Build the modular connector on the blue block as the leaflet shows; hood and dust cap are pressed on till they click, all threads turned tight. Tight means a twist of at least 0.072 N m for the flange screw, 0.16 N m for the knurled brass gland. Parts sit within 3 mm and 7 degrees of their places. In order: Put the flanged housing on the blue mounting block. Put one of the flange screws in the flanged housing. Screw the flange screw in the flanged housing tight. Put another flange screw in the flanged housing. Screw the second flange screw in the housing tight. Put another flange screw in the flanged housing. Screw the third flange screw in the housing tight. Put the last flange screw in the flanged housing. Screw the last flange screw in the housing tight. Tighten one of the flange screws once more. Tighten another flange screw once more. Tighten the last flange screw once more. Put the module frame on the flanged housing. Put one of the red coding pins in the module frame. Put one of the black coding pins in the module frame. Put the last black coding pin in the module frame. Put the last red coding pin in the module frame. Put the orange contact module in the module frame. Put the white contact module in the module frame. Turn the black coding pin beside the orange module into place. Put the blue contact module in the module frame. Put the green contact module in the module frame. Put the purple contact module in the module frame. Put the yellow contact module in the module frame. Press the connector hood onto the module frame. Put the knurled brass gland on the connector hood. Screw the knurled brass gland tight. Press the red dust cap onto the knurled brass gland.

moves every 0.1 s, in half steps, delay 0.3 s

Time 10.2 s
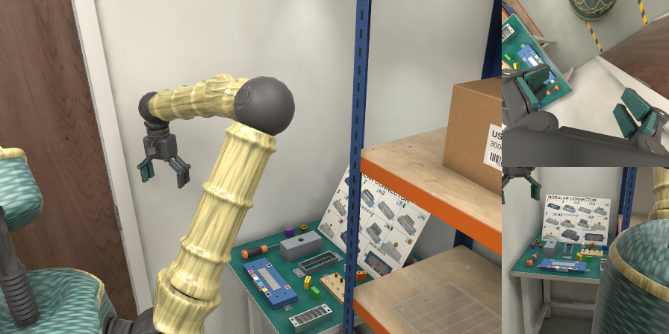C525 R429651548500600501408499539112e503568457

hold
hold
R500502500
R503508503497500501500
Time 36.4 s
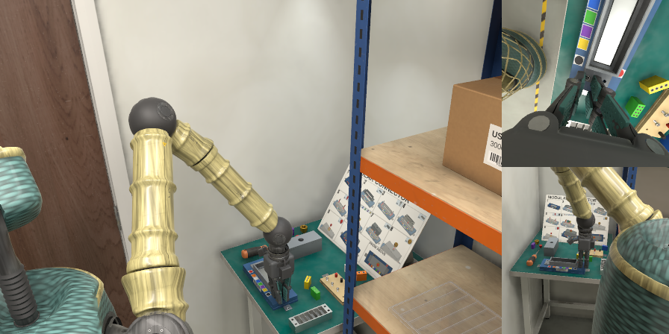C525 R509744527500600500590500544013e434593514

R513498479e522496499
R516498498e515504506
R507500520e499510508
R493500527e484512506
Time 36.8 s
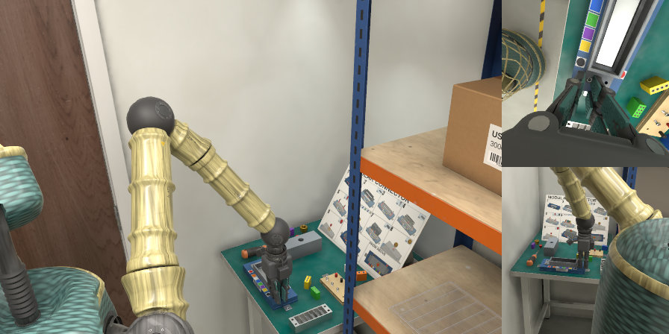C525 R509744525501600501590499543012e435591513

R486500518e478506501
R483500499e484496496
R491500481e501490492
R504498471e518490493
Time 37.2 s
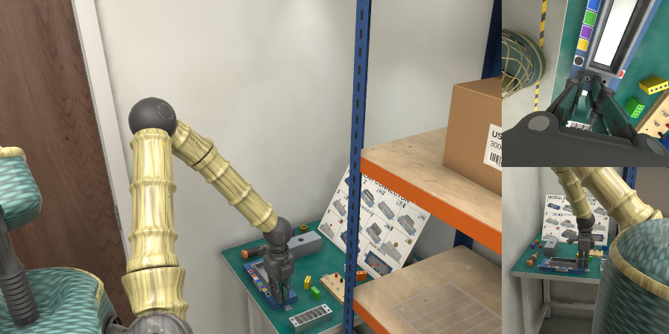C525 R509744528500600500590500544012e433593514

R513498479e520496498
R516498498e515506506
R507498518e498512510
R493500527e483512508
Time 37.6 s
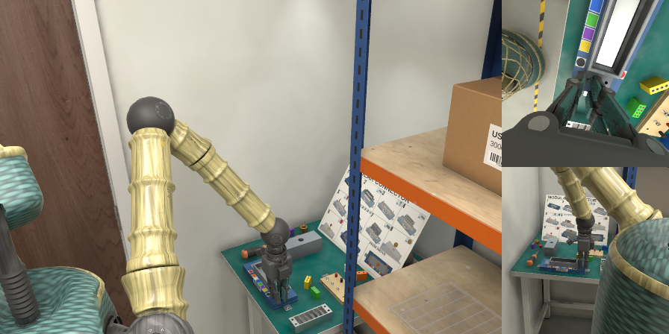C525 R509744525501600501590499543013e434591513

R485502520e480506502
R482502501e484498496
R491500481e501490492
R504500471e518488493
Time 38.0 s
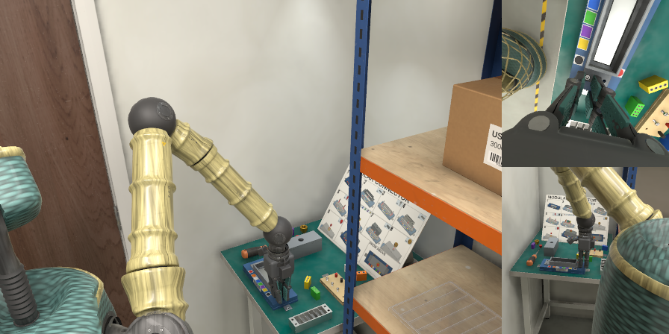C525 R509743528500600500590500544012e433593514

R513500479e522496499
R516500498e517506505
R507500518e498512510
R493500527e481514509
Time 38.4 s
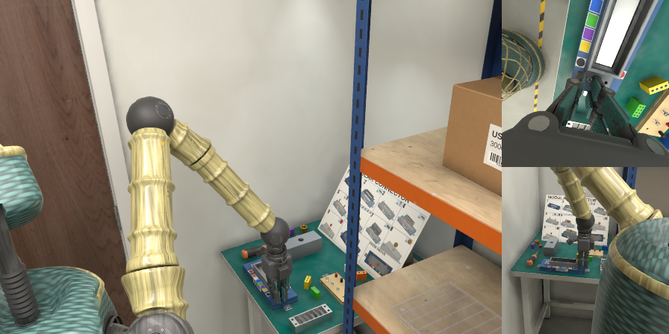C525 R509744525501600501590499543012e435591513

R485502520e480506502
R482502501e484498496
R491500479e501492492
R504498469e518490493
